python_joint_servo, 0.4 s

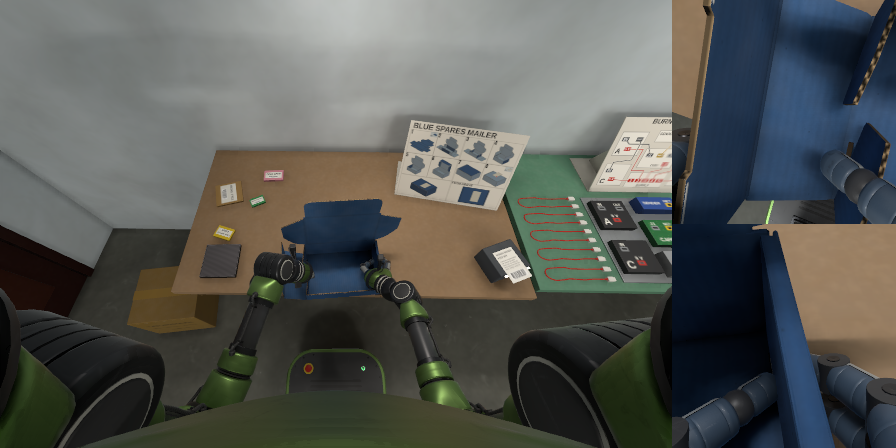R joints -6 -18 87 62 -37 35, 470 -143 846, 75 -6 -66, -2 -100 7, 3, tips 0 -11 142, 12 10 146, -12 10 146. L joints -16 -18 112 20 -74 108, 385 142 912, 17 27 -95, 18 -95 -24, 51, tips 0 31 144, 12 -37 146, -12 -39 146. Torso joints 781. Base. Head 0 60. Camera 96 1 1771, 50 0 -87, 0 -100 0
right.servo_j([-0.097, -0.322, 1.524, 1.086, -0.646, 0.617])
right.gripper.move(0.003)
right.move_thumb(0.000, -0.011, 0.142)
right.move_index(0.012, 0.010, 0.146)
right.move_middle(-0.012, 0.010, 0.146)
left.servo_j([-0.274, -0.310, 1.950, 0.346, -1.287, 1.888])
left.gripper.move(0.051)
left.move_thumb(0.000, 0.031, 0.144)
left.move_index(0.012, -0.037, 0.146)
left.move_middle(-0.012, -0.039, 0.146)
torso.move(0.781)
base.move(0.000, 0.000, 0.000)
head.move(-0.001, 1.049)

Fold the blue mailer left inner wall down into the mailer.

right.servo_j([-0.099, -0.321, 1.490, 1.155, -0.622, 0.534])
right.gripper.move(0.000)
right.move_thumb(0.000, 0.003, 0.136)
right.move_index(0.012, -0.007, 0.139)
right.move_middle(-0.012, -0.006, 0.139)
left.servo_j([-0.288, -0.303, 1.953, 0.335, -1.296, 1.905])
left.gripper.move(0.041)
left.move_thumb(0.000, 0.028, 0.145)
left.move_index(0.012, -0.027, 0.145)
left.move_middle(-0.012, -0.033, 0.146)
